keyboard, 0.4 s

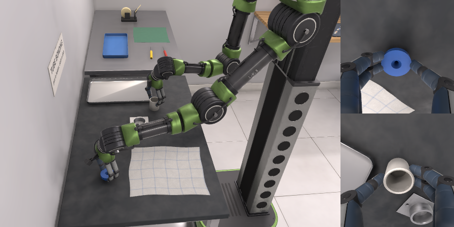R -33 900 1283, 0 100 0, 70 0 -71, 41, tips 0 -28 144, 12 29 146, -12 31 146. L -200 921 810, 0 100 0, -68 0 73, 43, tips 0 30 144, 12 -29 146, -12 -30 146. Base. Camera 949, 3 61 79, 100 -5 0

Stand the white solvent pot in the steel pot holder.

R> a3 r30 s7 x14 L> r23 x15
